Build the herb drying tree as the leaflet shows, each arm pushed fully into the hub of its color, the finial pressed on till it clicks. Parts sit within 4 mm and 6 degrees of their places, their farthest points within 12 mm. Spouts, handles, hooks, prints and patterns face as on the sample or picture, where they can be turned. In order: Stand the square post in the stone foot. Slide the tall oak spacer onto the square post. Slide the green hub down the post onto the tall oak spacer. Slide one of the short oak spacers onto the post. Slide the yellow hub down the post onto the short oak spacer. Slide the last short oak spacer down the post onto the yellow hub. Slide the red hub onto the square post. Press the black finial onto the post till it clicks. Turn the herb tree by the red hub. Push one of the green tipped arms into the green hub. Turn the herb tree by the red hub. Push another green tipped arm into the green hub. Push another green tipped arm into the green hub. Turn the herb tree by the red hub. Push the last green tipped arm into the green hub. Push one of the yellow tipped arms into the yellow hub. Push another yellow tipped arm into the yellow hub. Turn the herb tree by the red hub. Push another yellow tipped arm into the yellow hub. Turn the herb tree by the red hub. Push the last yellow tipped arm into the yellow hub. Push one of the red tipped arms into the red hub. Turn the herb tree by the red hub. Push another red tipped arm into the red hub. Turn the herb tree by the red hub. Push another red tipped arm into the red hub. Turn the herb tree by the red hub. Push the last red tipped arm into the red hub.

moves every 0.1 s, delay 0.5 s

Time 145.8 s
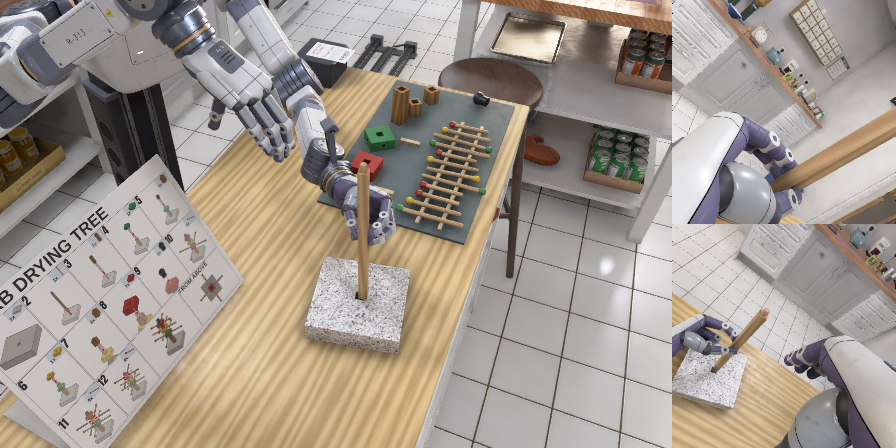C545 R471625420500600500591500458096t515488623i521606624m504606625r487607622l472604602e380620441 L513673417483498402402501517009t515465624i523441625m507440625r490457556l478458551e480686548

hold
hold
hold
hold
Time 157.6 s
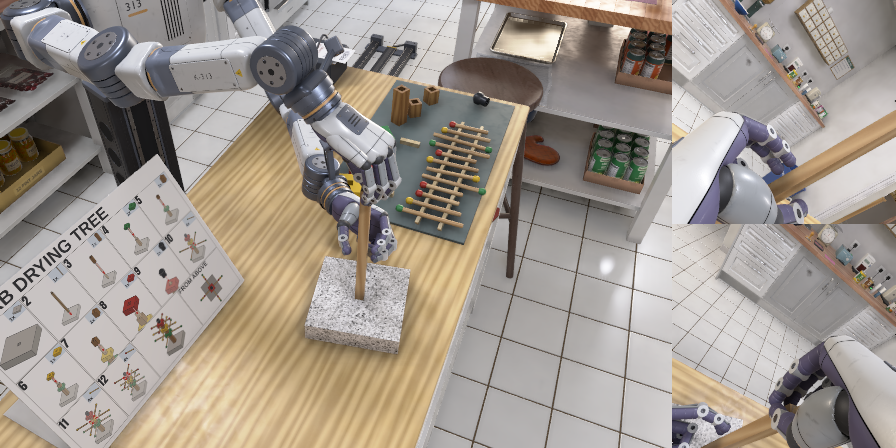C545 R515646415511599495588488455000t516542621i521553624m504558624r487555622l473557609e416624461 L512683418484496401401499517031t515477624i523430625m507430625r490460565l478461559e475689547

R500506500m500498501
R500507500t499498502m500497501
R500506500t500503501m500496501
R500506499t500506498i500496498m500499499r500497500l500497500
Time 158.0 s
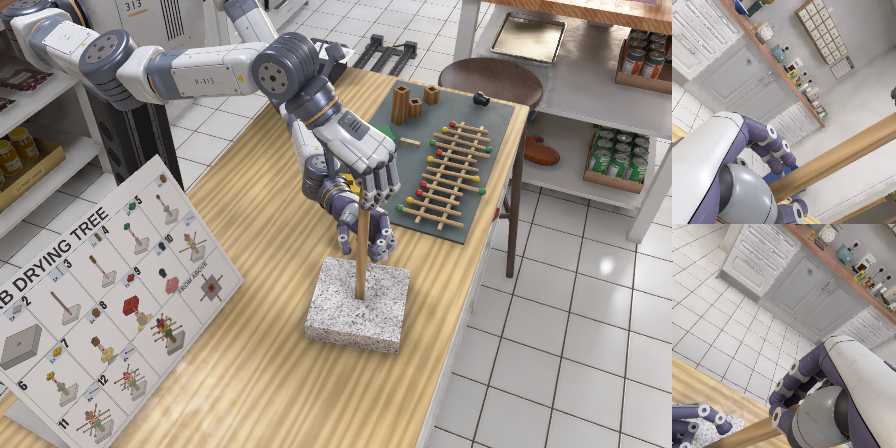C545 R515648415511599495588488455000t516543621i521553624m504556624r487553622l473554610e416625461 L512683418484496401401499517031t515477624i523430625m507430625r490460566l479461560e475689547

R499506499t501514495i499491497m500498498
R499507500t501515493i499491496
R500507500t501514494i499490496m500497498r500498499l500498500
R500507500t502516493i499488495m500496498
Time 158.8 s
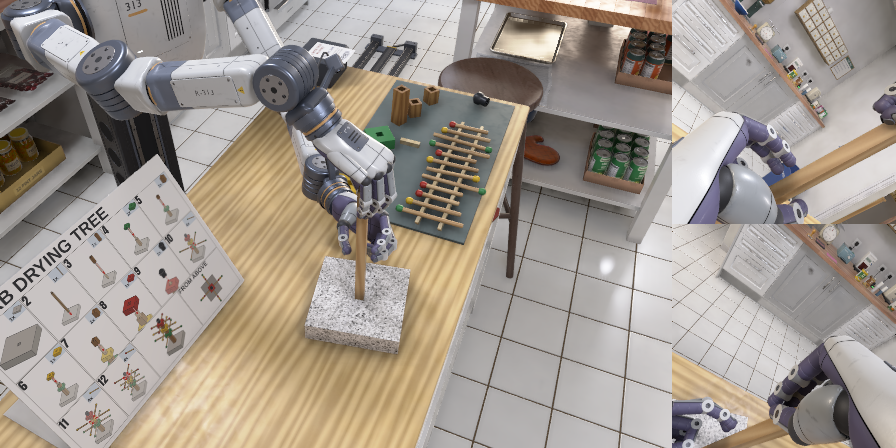C545 R515653415511599495588488455000t515544623i521552626m504553624r487549622l472550610e415628458 L512683418484496401401499517031t515477624i523430625m507430625r490460566l479461560e475689548

R500500500t503518491i497485493m500496498
Rt502511495i499488495m500498499r500503500l499505500
Rt502507497i499492497m500501500r500504500l498507501
Rt501494500i498502499m500509501r498513502l499511501
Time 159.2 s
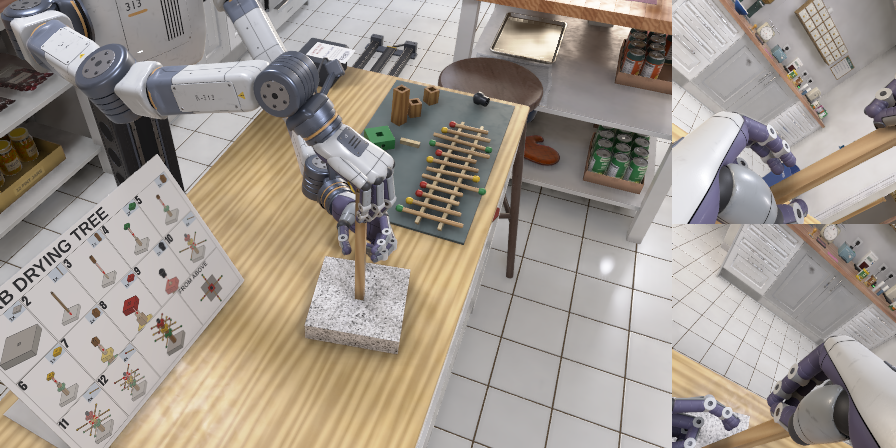C545 R515655414511599495588488455000t515547622i523552626m505551624r487548621l472549610e414630458 L512683418484496401401499517031t515477624i523430625m507430625r490460566l479461560e475689548

Rt500481502i500514500m500512501r500515501l500517500
Rt500478502i501517500m500516501r501515500
Rt500481502i499516500m500512501r502508499l501511499
Rr501507499l501506499
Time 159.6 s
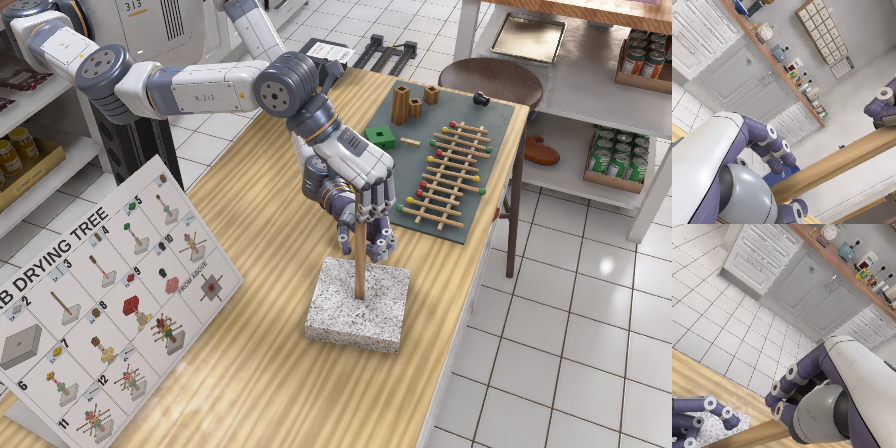C545 R515655414511599495588488455000t515546622i522552626m504552624r487550621l471553610e414630458 L512683418484496401401499517031t515477624i523430625m507430625r490460566l479461560e475689548

Rt500497500
hold
hold
hold
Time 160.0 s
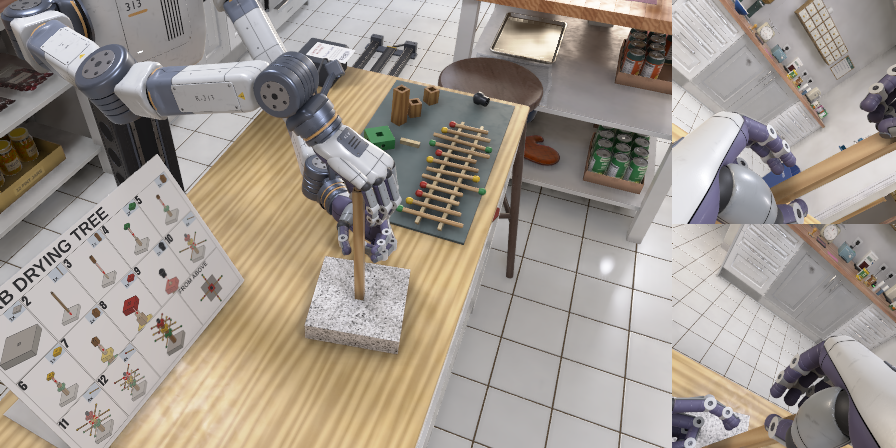C545 R515655414511599495588488455026t515526624i522568626m504568625r488566622l471569610e414630458 L512683417484496401401499517031t515477624i523430625m507430625r490460566l479461560e475689547

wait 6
R500500500499499499500
R499501499499498499500
R496502498499496499500
R494503497500493498500
R493504496499491497500
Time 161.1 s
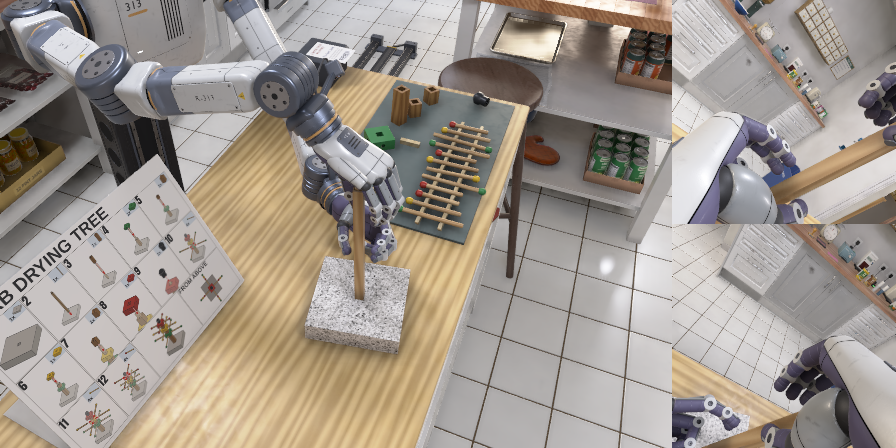C545 R515655414511599495588488455032t515523624i521570625m504570625r488570621l472573609e414630458 L512683418484496401401499517031t515477624i523430625m507430625r490460566l479461560e475689548

R493504496499491497500
R493503496499492498500
R494502497500494498500
R497501499500496499500
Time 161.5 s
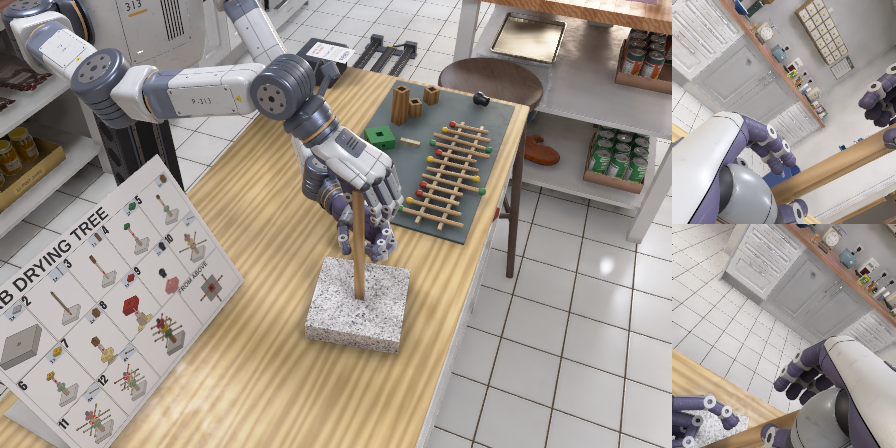C545 R514655414513599494590486460032t515523624i521570625m504570625r488570621l472573609e412631455 L512683418484496401401499517031t515477624i523430625m507430625r490460566l479461560e475689548

hold
hold
hold
hold
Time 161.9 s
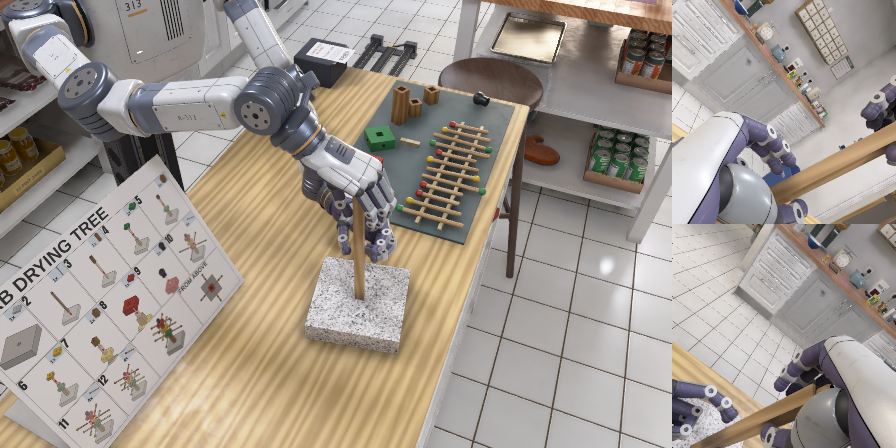C545 R511656413517598495594483470032t515523624i521570625m504570625r488570621l472573609e408635452 L512683417483496401401499517031t515477624i523430625m507430625r490460566l479461560e475689547

hold
hold
R500499501
R499498502
R498498503
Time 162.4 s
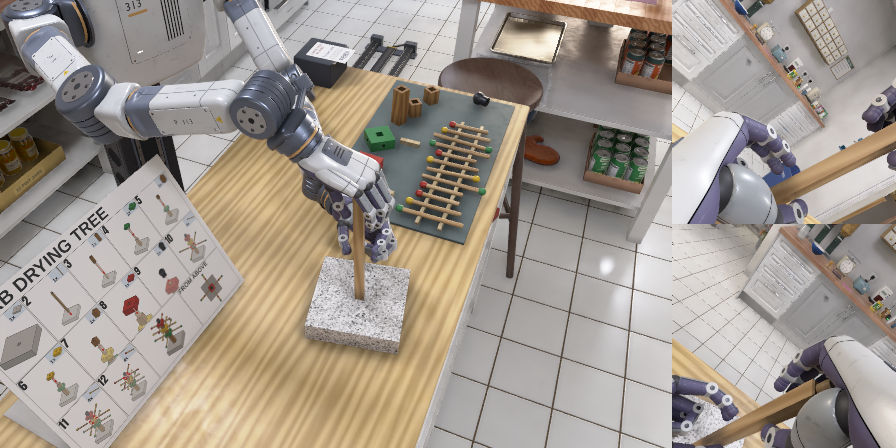C545 R511656413517598495594482471032t515523624i521570625m504570625r488570621l472573609e407635452 L512683417484496401401499517031t515477624i523430625m507430625r490460566l479461560e475689548

hold
R499500501
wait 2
Rt500505500i500496500m500495500r500495500l500495500
R500501500
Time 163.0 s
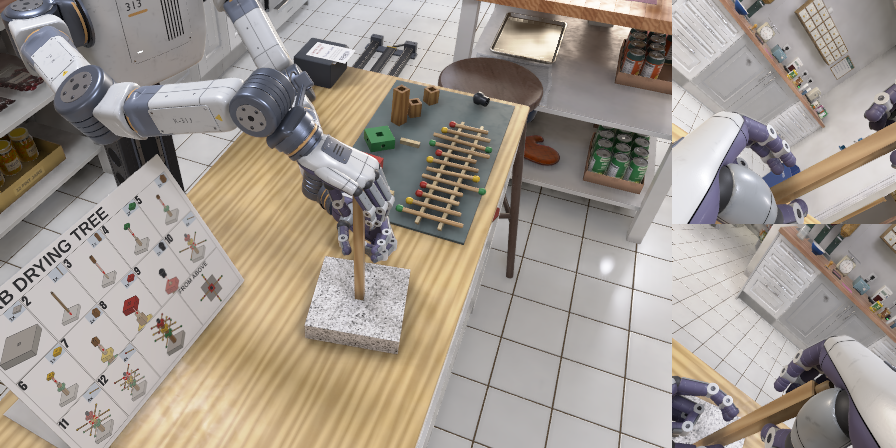C545 R511656413517598495594482471032t515523624i521570625m504570625r488570621l472573609e407635451 L512683418484496401401499517031t515477624i523430625m507430625r490460566l479461560e475689548

R500502500t500505500i500496500m500495500l500495500
R500503501t500504500i500496500m500495500r500495500l500495500
Rt500504500i500496500m500495500l500495500
R499502500t500504500i500496500m500494500r500495500l500495500
R499502500t500504500i500495500m500494500r500495500l501495500
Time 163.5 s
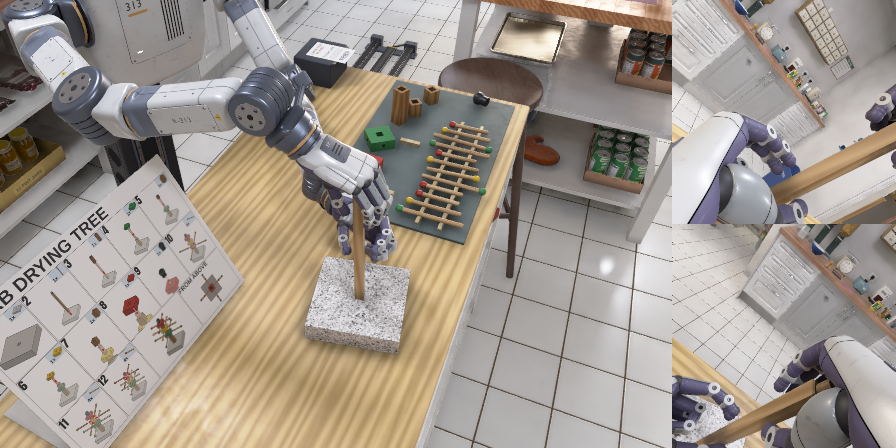C545 R510656413517598495594482471026t515526624i521568625m504567626r488567621l472569609e406635451 L512683418484496401401499517031t515477624i523430625m507430625r490460566l479461560e475689548

R500503501t500504500i500495500m500494500r500495500l501495500
R501503502t500499500i500495500m500500499r500495500l500495500
R502502503i500495500r500495500l500495500
R504502504t501508498i500497499m500496498r500495500l500496500
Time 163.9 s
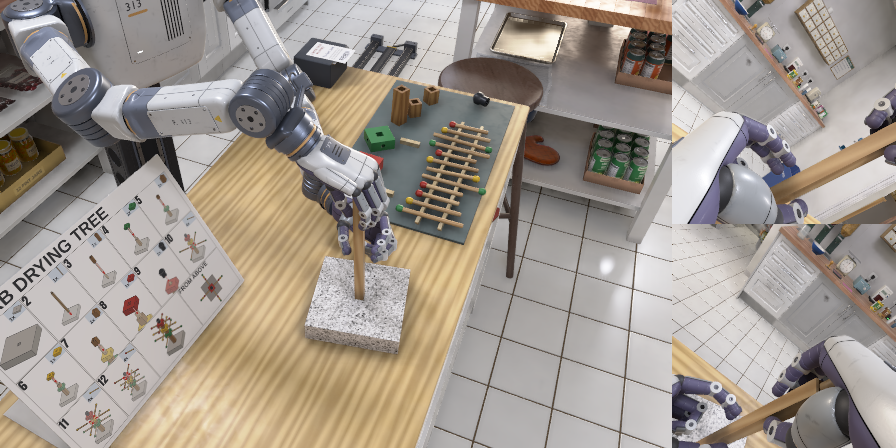C545 R510657414517598495594482471016t515531624i521563625m504561626r488562621l472563609e406636451 L512683418484496401401499517031t515477624i523430625m507430625r490460566l479461560e475689548

R504501505t502522493i499492497m500492498
R504500505t503527490i499490495m500491497
R504501505m501491497
R504502504t503523491i500488495m501490496
